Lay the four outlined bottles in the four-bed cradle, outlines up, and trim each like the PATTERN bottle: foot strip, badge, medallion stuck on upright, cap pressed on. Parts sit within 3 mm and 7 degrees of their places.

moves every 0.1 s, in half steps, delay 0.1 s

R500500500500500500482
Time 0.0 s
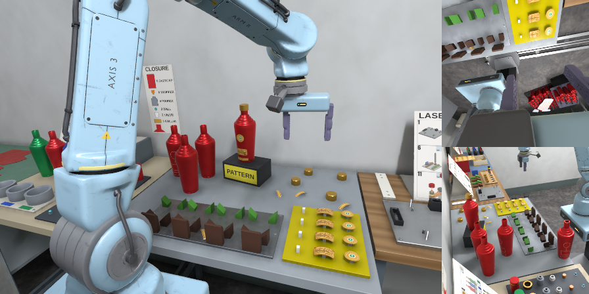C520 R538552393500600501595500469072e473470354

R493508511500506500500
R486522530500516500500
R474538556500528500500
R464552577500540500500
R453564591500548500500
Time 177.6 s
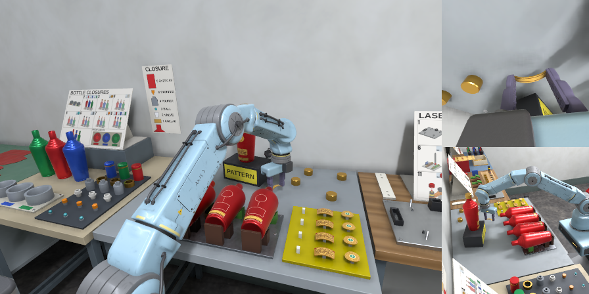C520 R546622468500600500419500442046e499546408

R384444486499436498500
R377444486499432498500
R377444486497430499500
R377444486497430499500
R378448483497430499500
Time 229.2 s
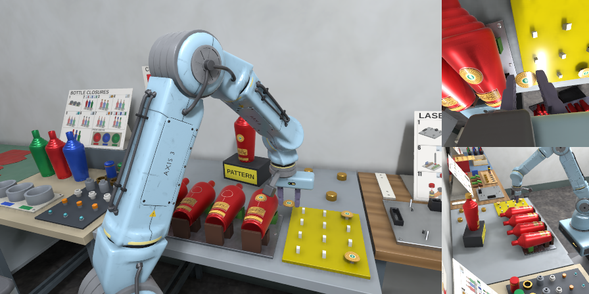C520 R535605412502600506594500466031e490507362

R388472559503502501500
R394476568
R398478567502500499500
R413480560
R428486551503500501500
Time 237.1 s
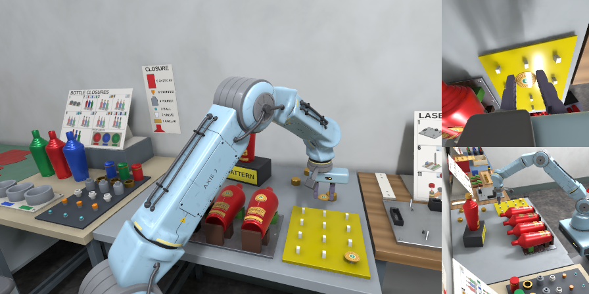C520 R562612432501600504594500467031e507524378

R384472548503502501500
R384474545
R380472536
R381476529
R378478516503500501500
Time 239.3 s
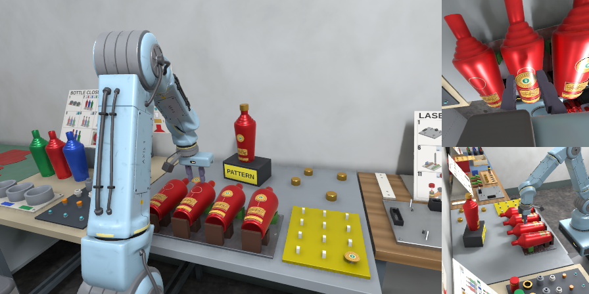C520 R472600443502600508594501465031e464504371

R497524488
R497526492
R498520497
R500510500
R500504500
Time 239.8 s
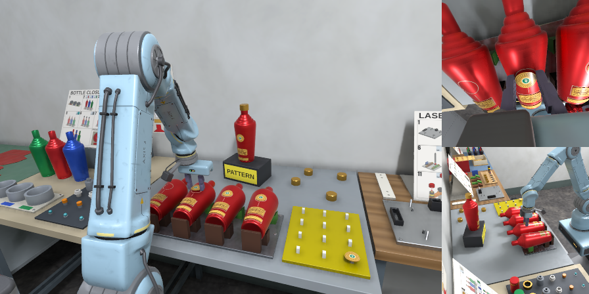C520 R471606441503600509594501465031e464505372

R500502500500498500510
R500502500500498500508
hold
hold
R500498500
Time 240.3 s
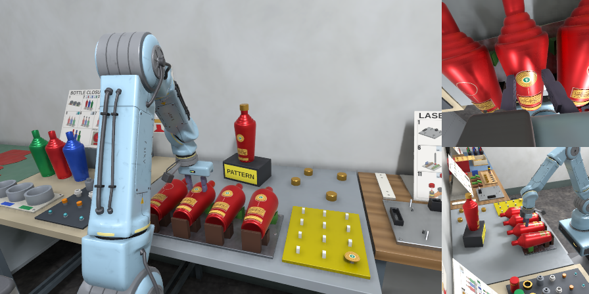C520 R471606441503600509594501466039e464505373

R497486499
R501476497
R517482489
R534494483
R527506487
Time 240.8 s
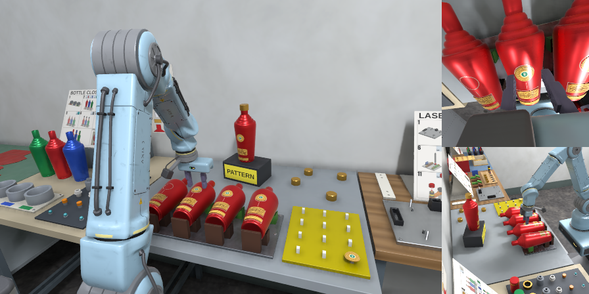C520 R472603440503600509594501466039e464504370

R510514496
R501518502
R501516502
R500510500
hold
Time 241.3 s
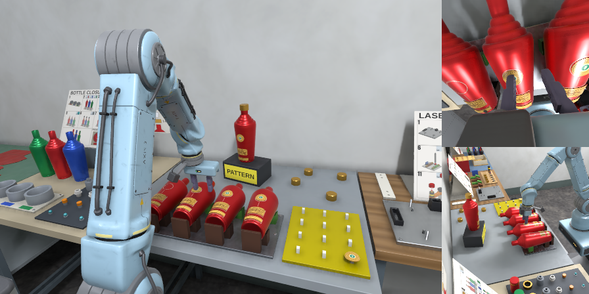C520 R476605439503600510594501466039e465504370

hold
R502490496
R510472489
R535470473
R565484456497500499500
R589494443496500500500
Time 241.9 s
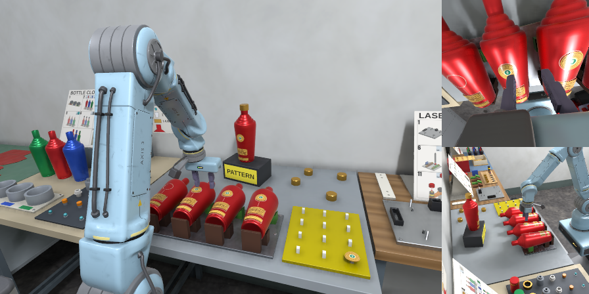C520 R479601436503600509594501466039e465503366

R603498435497502502500
R611500429497502502500
R613500428
R611500429497500499500
R611502429496500500500
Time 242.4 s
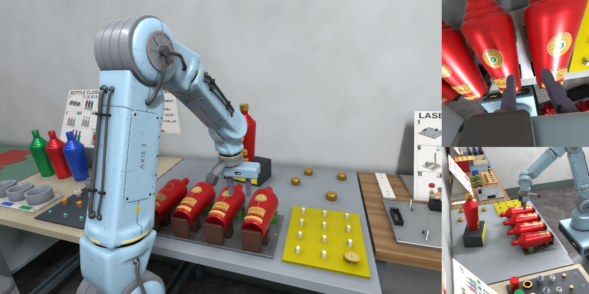C520 R511600416502600506594501465039e474501358

R610508430
R611514429496500500500e555514493
R610522430
R610528430498500501500
R606534432498500501500
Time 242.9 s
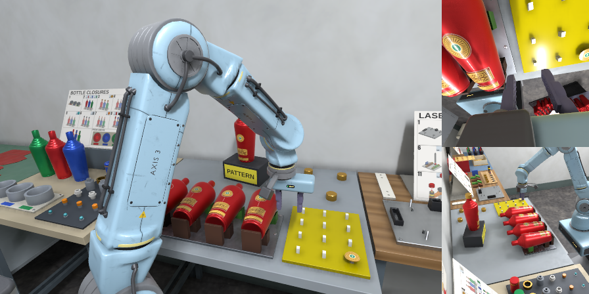C520 R541604397501600503594500465039e490506356

R605536433496500500500
R595534440
R579530450497500499500
R552532467
R525534484
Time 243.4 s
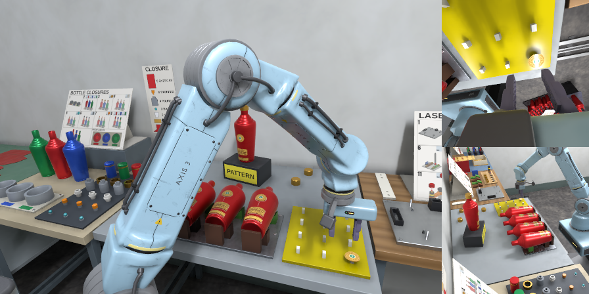C520 R565612382500600500594500466039e505513356

R508522495
R502508499
hold
hold
R499514503502500499500
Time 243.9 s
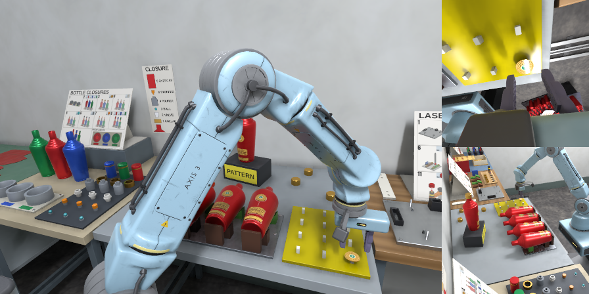C520 R569617380500600500594500466039e509515356

R499528503504500500500
R499532503
R500526500502500499500
R501520502
R503514498500498500487
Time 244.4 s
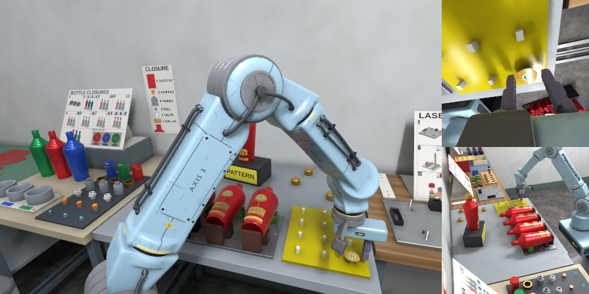C520 R569624380501600502594500466039e512517357

hold
R502502499
hold
hold
hold
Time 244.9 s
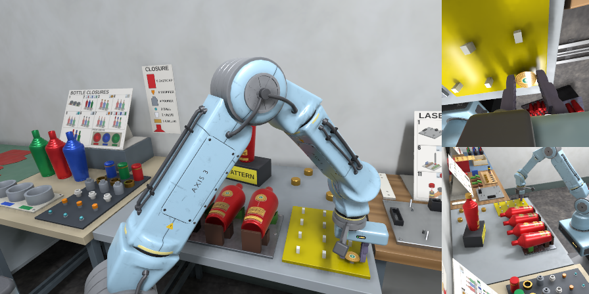C520 R569625380501600502594500466032e513518357

R500500500500500500490
hold
R498496501
R497476502
R490454506
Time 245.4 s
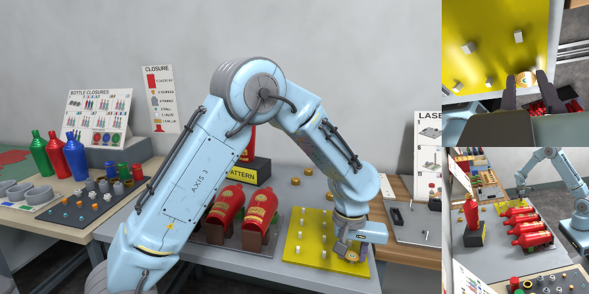C520 R569623380501600502594500466031e512517357

R465446523502500499500
R435450539
R409452555
R398452563
R392452564502502499500
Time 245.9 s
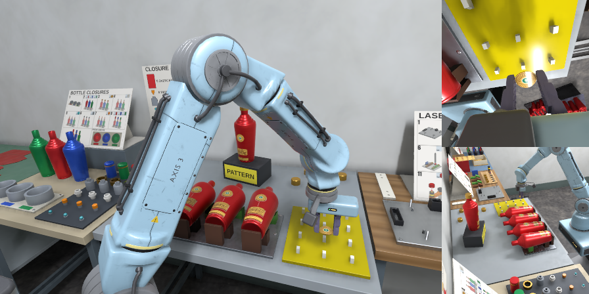C520 R550609391501600503594500466031e494508357

R390452565
R389454568
R389460568501500502500
R388470566503500501500
R385478569
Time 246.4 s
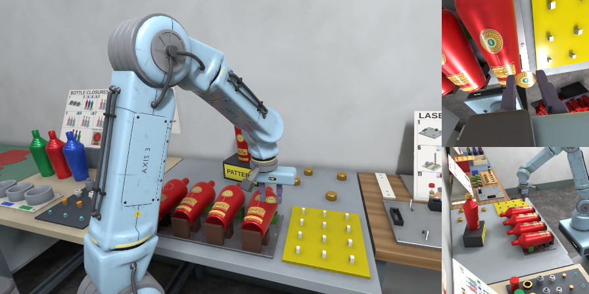C520 R522598408502600505594500465031e478502355

R386488570
R386496570502500499500
R384498571
R383500570503500501500
R384502571503500501500
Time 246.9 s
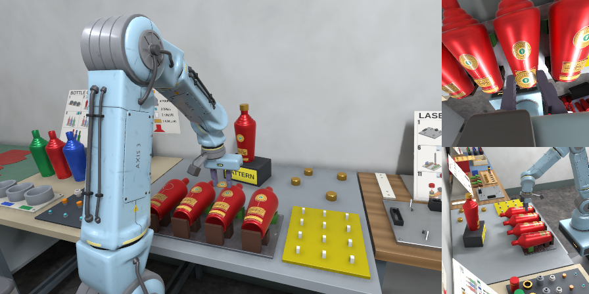C520 R490596427503600506594499465031e467501358

R384500571
R382500572502500499500
R386500567
R397500561503500501500
R415502552503500501500
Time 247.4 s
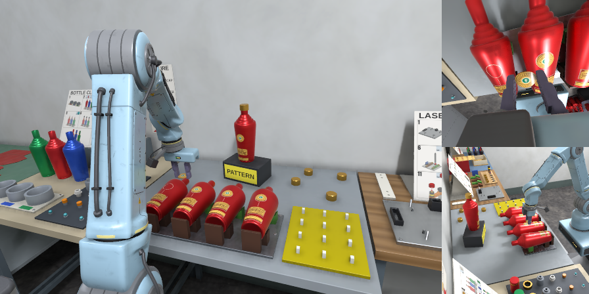C520 R458596446503600507594499465031e461504370

R446514534
R471526518
R492520505
hold
hold
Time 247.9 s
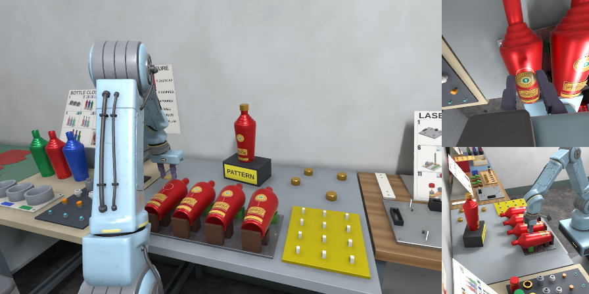C520 R447600452503600508594500465031e457507379

hold
R500500500
hold
R498504497
R492514488502498499500
R490522485
R494524490
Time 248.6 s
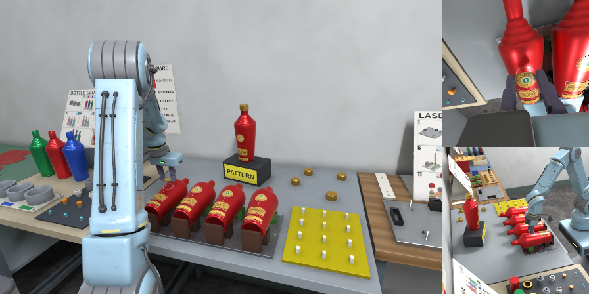C520 R446602450503600509594500466031e457507378

R500522496
R499516498
R500508500
R500504500
R500502500500500500510
